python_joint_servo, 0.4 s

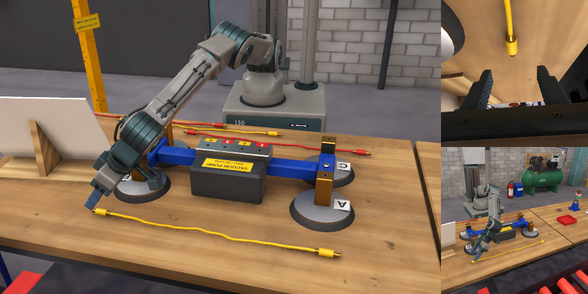R joints 5 65 -25 50 -17 61 -93, 718 -313 60, -5 -61 -79, 100 -8 -1, 57. Torso joints 509. Base. Camera 1412 135 606, -85 -19 -49, -19 98 -4
arm.servo_j([0.082, 1.135, -0.444, 0.874, -0.288, 1.069, -1.626])
arm.gripper.move(0.057)
torso.move(0.509)
base.move(0.000, 0.000, 0.000)

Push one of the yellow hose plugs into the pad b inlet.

arm.servo_j([0.071, 1.182, -0.450, 0.860, -0.285, 1.069, -1.564])
arm.gripper.move(0.040)
